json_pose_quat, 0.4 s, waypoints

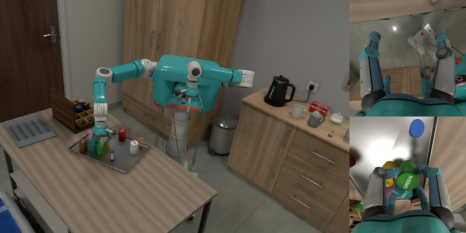R 566 -408 80, 0 0 -100, 43 -90 0, 38, tips 0 -26 123, 25 0 123, 0 25 123, -26 0 123. L 418 31 308, 0 0 -100, 0 -100 0, 126, tips 0 73 123, 73 0 123, 0 -73 123, -73 0 123. Base. Camera 1819 7 1071, -86 -3 -51, -10 99 12
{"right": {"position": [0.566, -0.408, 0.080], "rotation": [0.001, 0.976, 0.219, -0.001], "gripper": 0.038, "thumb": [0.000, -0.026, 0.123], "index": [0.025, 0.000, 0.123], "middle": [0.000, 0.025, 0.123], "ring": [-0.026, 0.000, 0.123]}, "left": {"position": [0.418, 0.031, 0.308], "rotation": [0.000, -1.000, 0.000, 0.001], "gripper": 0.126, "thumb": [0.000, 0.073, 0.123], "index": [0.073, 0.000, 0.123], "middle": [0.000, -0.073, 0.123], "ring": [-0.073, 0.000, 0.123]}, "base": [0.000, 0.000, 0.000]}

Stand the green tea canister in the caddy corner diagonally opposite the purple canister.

{"right": {"position": [0.556, -0.409, 0.160], "rotation": [-0.002, 0.977, 0.213, 0.000], "gripper": 0.023, "thumb": [0.000, -0.013, 0.117], "index": [0.007, 0.000, 0.115], "middle": [0.000, 0.007, 0.115], "ring": [-0.006, 0.000, 0.114]}}
